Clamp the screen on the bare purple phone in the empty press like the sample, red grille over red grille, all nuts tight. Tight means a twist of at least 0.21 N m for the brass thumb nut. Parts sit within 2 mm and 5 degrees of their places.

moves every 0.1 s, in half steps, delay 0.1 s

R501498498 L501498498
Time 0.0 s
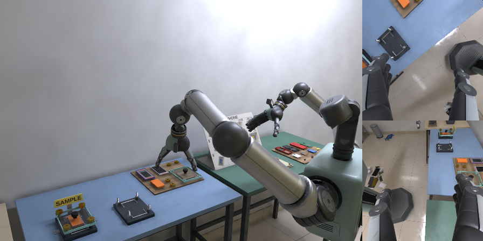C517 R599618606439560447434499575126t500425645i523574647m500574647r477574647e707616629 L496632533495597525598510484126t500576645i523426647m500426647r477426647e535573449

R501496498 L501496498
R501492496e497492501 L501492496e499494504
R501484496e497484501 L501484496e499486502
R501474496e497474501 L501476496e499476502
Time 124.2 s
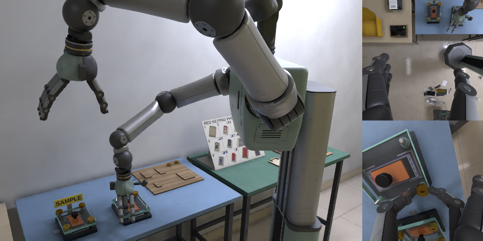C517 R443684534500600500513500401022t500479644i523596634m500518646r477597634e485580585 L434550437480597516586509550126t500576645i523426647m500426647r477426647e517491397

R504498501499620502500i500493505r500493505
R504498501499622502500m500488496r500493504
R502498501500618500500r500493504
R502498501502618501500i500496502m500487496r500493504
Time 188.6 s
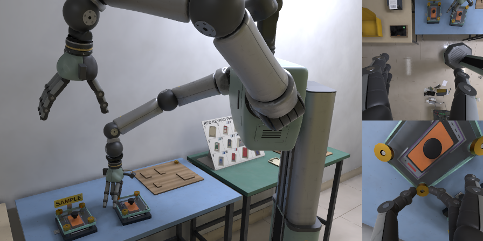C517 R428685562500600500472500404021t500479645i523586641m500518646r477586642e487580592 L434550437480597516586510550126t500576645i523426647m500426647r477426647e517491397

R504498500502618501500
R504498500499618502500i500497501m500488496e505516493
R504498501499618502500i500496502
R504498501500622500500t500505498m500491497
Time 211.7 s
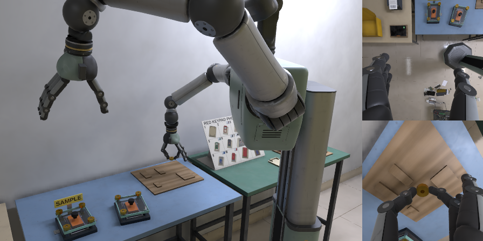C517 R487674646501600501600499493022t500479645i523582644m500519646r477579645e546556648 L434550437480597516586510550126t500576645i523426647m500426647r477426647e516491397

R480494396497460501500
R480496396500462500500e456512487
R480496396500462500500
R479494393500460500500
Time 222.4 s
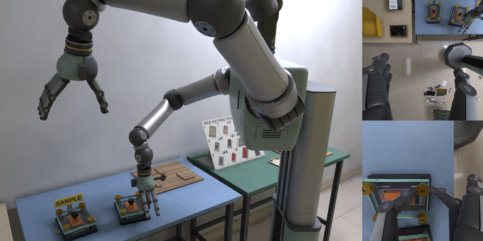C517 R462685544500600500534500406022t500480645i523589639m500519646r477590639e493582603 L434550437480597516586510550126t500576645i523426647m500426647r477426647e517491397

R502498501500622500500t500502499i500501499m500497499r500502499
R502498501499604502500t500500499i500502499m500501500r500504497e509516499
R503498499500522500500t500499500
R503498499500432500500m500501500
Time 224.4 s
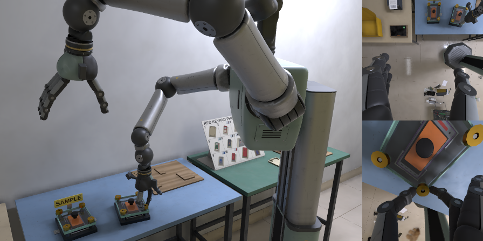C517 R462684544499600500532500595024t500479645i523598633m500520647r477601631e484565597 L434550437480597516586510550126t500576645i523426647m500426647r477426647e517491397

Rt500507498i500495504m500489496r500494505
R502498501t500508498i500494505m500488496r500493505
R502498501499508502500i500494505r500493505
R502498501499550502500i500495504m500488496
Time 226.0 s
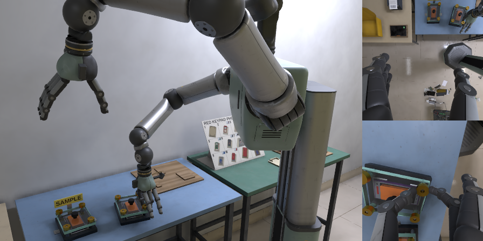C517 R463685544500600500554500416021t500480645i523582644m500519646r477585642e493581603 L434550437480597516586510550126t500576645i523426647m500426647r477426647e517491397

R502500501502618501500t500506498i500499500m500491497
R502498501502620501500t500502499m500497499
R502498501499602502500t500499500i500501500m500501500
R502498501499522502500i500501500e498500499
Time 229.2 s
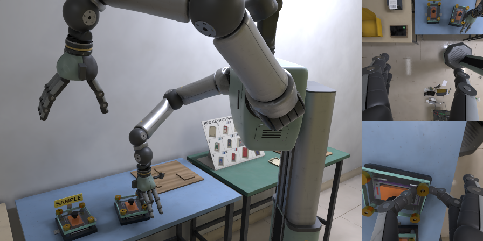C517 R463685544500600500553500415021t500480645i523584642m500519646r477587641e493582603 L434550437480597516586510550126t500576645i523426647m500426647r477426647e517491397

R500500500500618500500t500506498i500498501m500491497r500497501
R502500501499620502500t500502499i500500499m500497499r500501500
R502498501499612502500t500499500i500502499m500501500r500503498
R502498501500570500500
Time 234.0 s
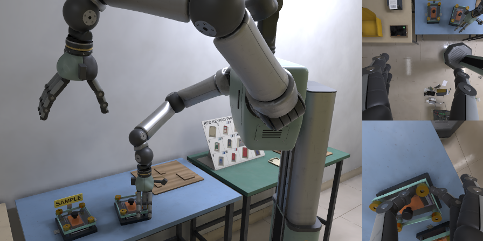C517 R463685544500600500516500401027t500477645i523581644m500521646r477585642e494584603 L434550437480597516586510550126t500576645i523426647m500426647r477426647e517491397

R501498503500380500500i500511494r500509494e480472490
R502498501500380500500t500499500i500515491m500501500r500513491
R502498501500380500500i500515490
R503498499500380500500t500499500i500511492r500510493
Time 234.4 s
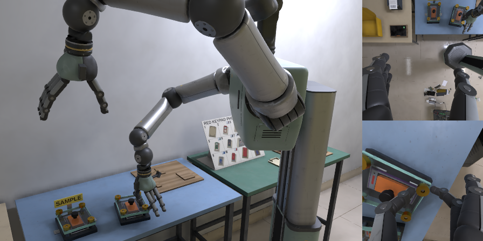C517 R462685544500600500587500450031t500475645i523590639m500523646r477592638e491578602 L434550437480597516586510550126t500576645i523426647m500426647r477426647e517491397

R503498499498380499500i500508494m500501500r500506495
R502498501500380500500t500501500i500505495m500499500r500504496e482468487
R501498503500382500500t500504500m500496500
R502498501500382500500
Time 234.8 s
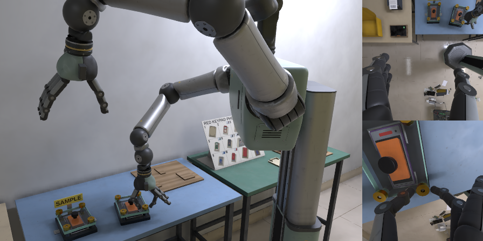C517 R463685543500600500593500537032t500474645i523601631m500524646r477600631e488572600 L434550437480597516586510550126t500576645i523426647m500426647r477426647e517491397

R503498499501378498500t500504500m500496500
R502498501500388500500t500502500m500499500
R501498503498428499500t500502500i500503497m500495499r500503497
Rt500505498i500501499m500490497r500501499
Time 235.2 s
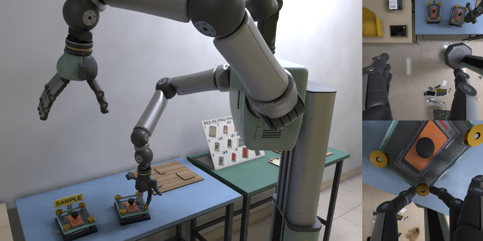C517 R463685543500600501531500595025t500478645i523598633m500521646r477598633e485566597 L434550437480597516586510550126t500576645i523426647m500426647r477426647e517491397

Rt500507498i500497502m500487496r500497502
Rt500508497i500495504r500495504
R503498499500508500500t500509497i500495504m500488496r500495504
R503498499502550501500i500497502r500497502
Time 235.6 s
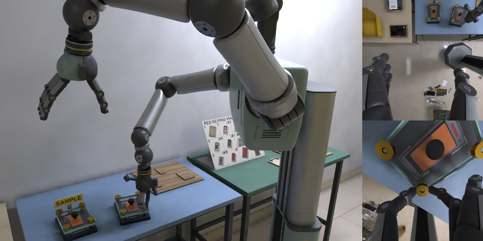C517 R463685544500600500521500598022t500479644i523593637m500519646r477593637e484566597 L434550437480597516586510550126t500576645i523426647m500426647r477426647e517491397

R503498499502594501500t500508498e507518505
R502498501499616502500i500498501r500498501
R502498501499618502500i500498501r500498501
R502498501500620500500i500496502r500496502
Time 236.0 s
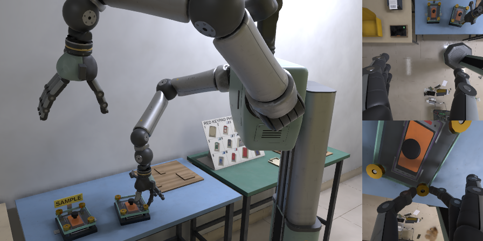C517 R463685544500600500571500571022t500480644i523589640m500519646r477589640e486569599 L434550437480597516586509550126t500576645i523426647m500426647r477426647e517491397

R503500499500620500500i500496503r500496502
R503500499502620501500i500495503r500495502
R502498501502620501500r500495502
R502498501499618502500i500501499r500495502e511522504
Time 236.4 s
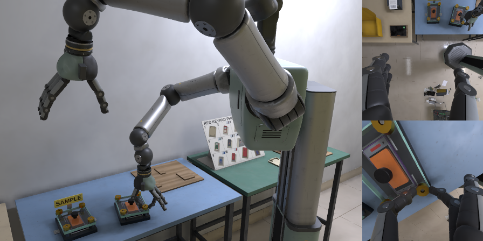C517 R463685544500600500599500488022t500479644i523586642m500519646r477585642e490576601 L434550437480597516586510550126t500576645i523426647m500426647r477426647e517491397

R502500501499620502500i500501499r500495502
R503500499500620500500i500499500r500496502
R502498501500620500500
R502498501502618501500i500497501
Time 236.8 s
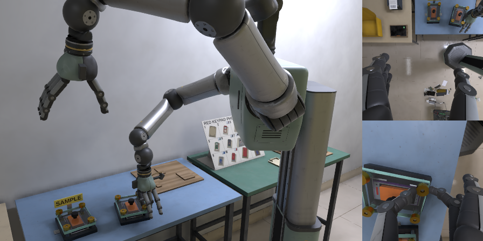C517 R463685544500600500553500415022t500479645i523584642m500519646r477579644e493582603 L434550437480597516586510550126t500576645i523426647m500426647r477426647e517491397

R502500501502622501500t500506498i500498501m500491497
R503500499499620502500t500502499i500501500m500497499e511520498
R502498501499604502500t500499500i500502499m500501500r500501500
R502498501500522500500
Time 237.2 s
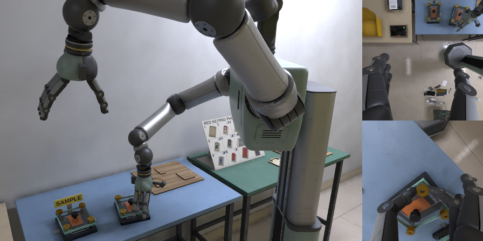C517 R462685544500600500468500405022t500479645i523582644m500519646r477578645e496587603 L434550437480597516586510550126t500576645i523426647m500426647r477426647e517491397

R502500501500432500500t500499500m500501500
R503500499500388500500m500501500
R502498501500380500500t500497500m500503500
R502498501500380500500t500497500e479472492
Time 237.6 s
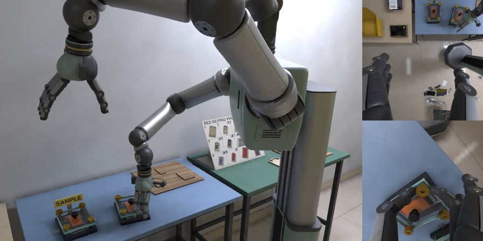C517 R463685544500600500493500400026t500477645i523583643m500521646r477579645e496586603 L434550437480597516586510550126t500576645i523426647m500426647r477426647e517491397

R502498501500382500500i500501500r500501499
R502498501500382500500i500510494r500512493
R502498501499380497500i500513491m500501500r500514492
R502498501501378498500i500512492r500514492
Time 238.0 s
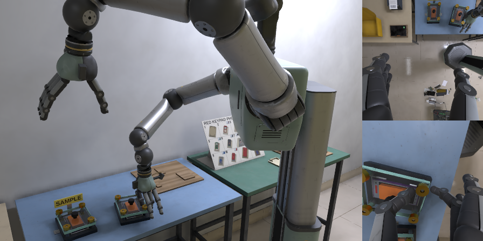C517 R463685544500600500573500432031t500475645i523586642m500523646r477581644e492580602 L434550437480597516586510550126t500576645i523426647m500426647r477426647e517491397

R500498500500378500500i500511492r500513491e481468488
R503498499498380499500i500508494r500511492
R502498501498380499500t500502500i500505496m500499500r500508493
R502498501500382500500t500505500m500495500
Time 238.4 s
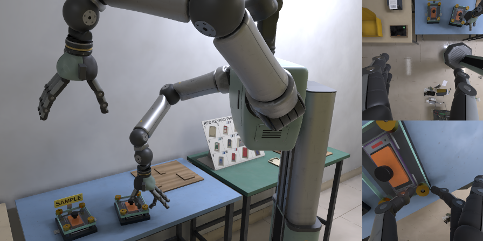C517 R462685543500600500599500516032t500474645i523600632m500524646r477598633e488574600 L434550437480597516586510550126t500576645i523426647m500426647r477426647e517491397

R502498501500380500500
R503498499500380500500t500505500e482468480
R502498501500396500500t500501500
R502498501500478500500t500503499i500499501m500494498r500498502
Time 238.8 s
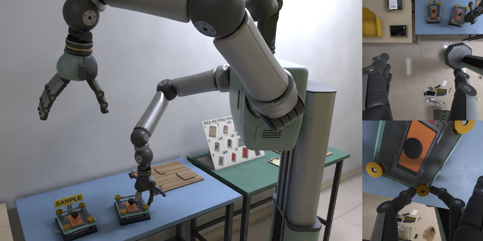C517 R463685543500600500550500586024t500478645i523602629m500521647r477602629e485568598 L434550437480597516586510550126t500576645i523426647m500426647r477426647e517491397

R502498501500568500500t500506498i500495504m500489496r500496504
R501500503500612500500t500507497i500494505m500487495r500494505
R502500501499618502500t500508498i500494505m500487496r500494505
R502498501499622502500i500494505r500494505
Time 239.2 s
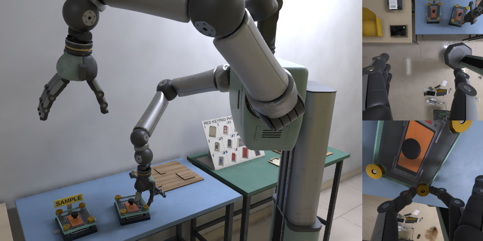C517 R462685544500600500571499571022t500480644i523599633m500519646r477599632e486570599 L434550437480597516586509550126t500576645i523426647m500426647r477426647e517491397

R503498499500622500500i500494505r500494505e512526507
R503500499500620500500i500493505r500493505
R503498499502620501500t500508497r500494504
R502498501502620501500
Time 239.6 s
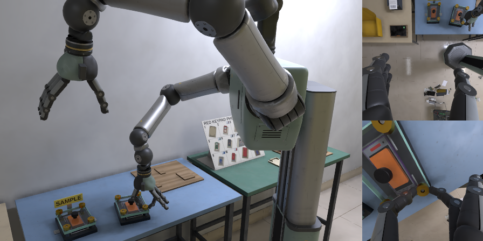C517 R462685544500600500599500489021t500480645i523592638m500519646r477592638e490576601 L434550437480597516586510550126t500576645i523426647m500426647r477426647e517491397

R503500499499620502500i500497502r500496502
R503500499499620502500i500496502r500496503e512522502
R503498499500620500500r500495503
R503498499500618500500
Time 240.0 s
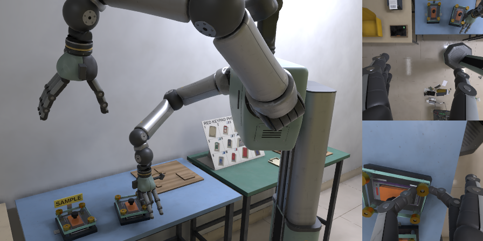C517 R463685544500600500553500415021t500480645i523588641m500518646r477587641e493582603 L434550437480597516586510550126t500576645i523426647m500426647r477426647e517491397

R502500501502620501500t500506498i500499501m500492497r500500499
R502500501502618501500t500502499i500501500m500497499r500503499
R502498501499612502500t500499500m500501500
R502498501499572502500
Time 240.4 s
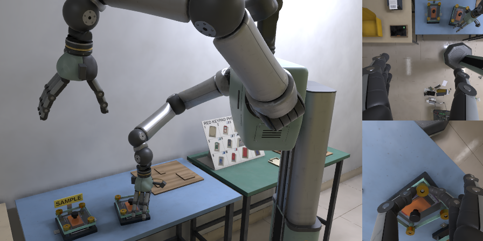C517 R462685543500600500468500405022t500479645i523586642m500518646r477585642e496587603 L434550437480597516586510550126t500576645i523426647m500426647r477426647e517491397

R502500501500526500500m500501500
Rt500499500m500501500
R503498499500500500500t500497500m500503500
Rt500496500m500504500
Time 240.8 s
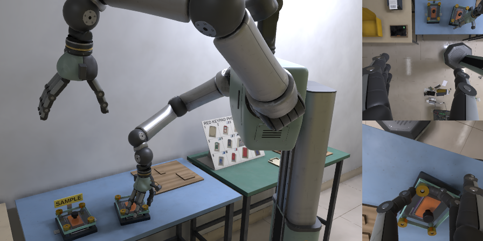C517 R462685544500600500440500420025t500478645i523586642m500520646r477587641e498589603 L434550437480597516586510550126t500576645i523426647m500426647r477426647e517491397

Rm500503500
R502498501500492500500i500505497r500505497
R502498501500450500500i500510493r500509494e488484498
R502500501500406500500i500510493r500511491
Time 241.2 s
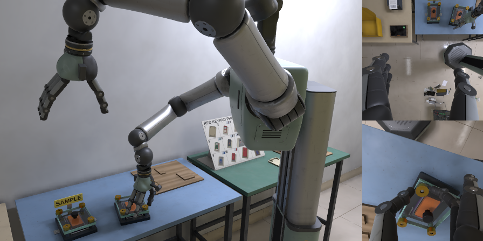C517 R462685543500600500442500419032t500474645i523587641m500524646r477587641e498589603 L434550437480597516586510550126t500576645i523426647m500426647r477426647e517491397

R501498503500386500500m500501500r500509493
R504498501500380500500i500505496r500507494
R502498501500380500500i500504496r500507494
R502498501500380500500i500504496r500506494e481472493
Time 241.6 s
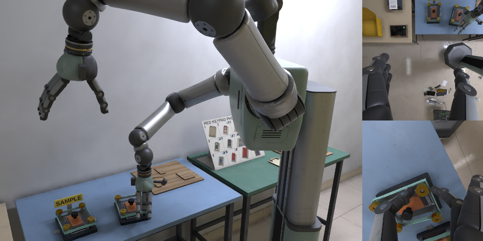C517 R463685543500600500515500401033t500474645i523596635m500524646r477597634e495584603 L434550437480597516586510550126t500576645i523426647m500426647r477426647e517491397

R502498501499380497500i500504496r500504496
R502498501499382497500i500507494r500504496
R502498501500382500500i500508493
R500498500500380500500r500504496e481470488
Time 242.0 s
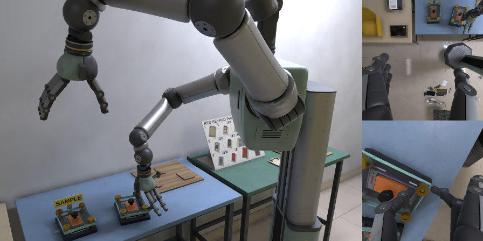C517 R463685544501600500587499451033t500474645i523597634m500525646r477598633e491579602 L434550437480597516586510550126t500576645i523426647m500426647r477426647e517491397

R502498501500378500500i500502498
R502498501500380500500t500502500m500499500r500505496
R502498501498382499500t500505500m500495500
R502498501498380499500
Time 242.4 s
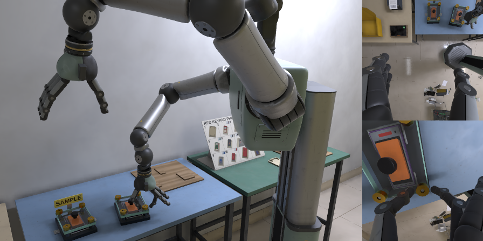C517 R463685544500600501593500537033t500474645i523603629m500525646r477598633e488573600 L434550437480597516586510550126t500576645i523426647m500426647r477426647e517491397

R502498501500380500500t500505500m500495500e482468480
R502498501500396500500t500501500m500498500
R502498501500474500500t500504499i500498502m500493498r500500499
R502500501500562500500t500507498i500494505m500488496r500496503
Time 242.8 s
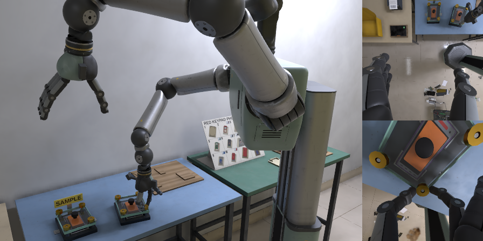C517 R462685544500600500534500594024t500478645i523602629m500521647r477602630e485566597 L434550437480597516586510550126t500576645i523426647m500426647r477426647e517491397

R502500501500602500500t500508497m500487495r500493506
R502498501500612500500t500508497i500494505m500487495r500493505
R502498501499612502500i500494505m500487496r500495503
R503498499501612503500i500494505r500496503e511526504
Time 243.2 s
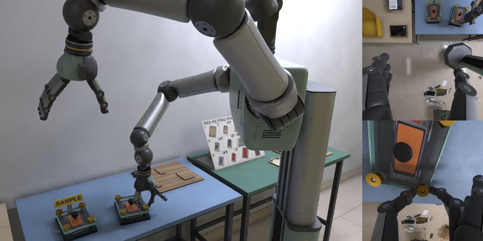C517 R462685544501600500581500558021t500480644i523597634m500519646r477594637e487571600 L434550437480597516586510550126t500576645i523426647m500426647r477426647e517491397

R503498499502610501500i500493505r500493504
R503498499500612500500r500493504
R503498499499610502500r500496502
R503498499500612500500i500497502m500488496r500496502e512522502
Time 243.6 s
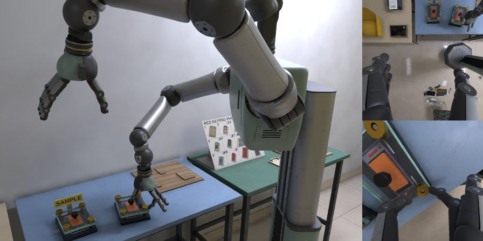C517 R463685544500600500598500479021t500480644i523590639m500519646r477586641e490577602 L434550437480597516586510550126t500576645i523426647m500426647r477426647e517491397

R502498501500612500500i500497502r500496502
R502498501500612500500
R502498501501612503500i500499500r500496502
R502498501501612503500
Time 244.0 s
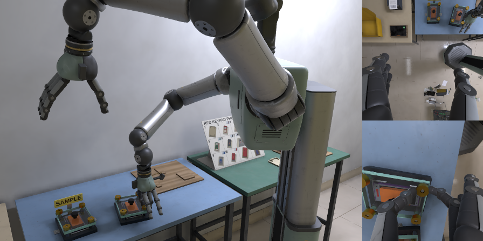C517 R463685544501600500551499414021t500480644i523587641m500518646r477582643e494582603 L434550437480597516586510550126t500576645i523426647m500426647r477426647e517491397

R502498501500612500500i500499500r500497501e508518497
R502498501500604500500i500496502
R502498501500566500500
R500498500i500495502r500499500
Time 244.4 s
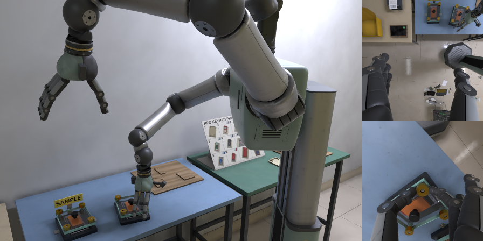C517 R463685544501600500473500404023t500479644i523585642m500519646r477578645e496587603 L434550437480597516586510550126t500576645i523426647m500426647r477426647e517491397

R497500503502504501500
Ri500497501
R497498503i500497501
R502500501500500500500
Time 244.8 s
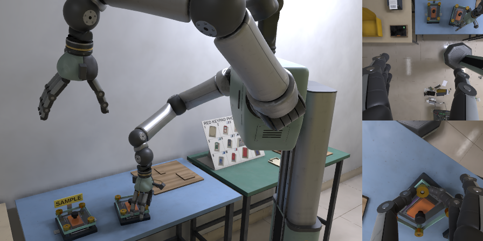C517 R463686543501600500462500407022t500479644i523580644m500519646r477577645e497587603 L434550437480597516586510550126t500576645i523426647m500426647r477426647e517491397

hold
hold
R499498502
R502498501500500500500
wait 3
R502498501
hold
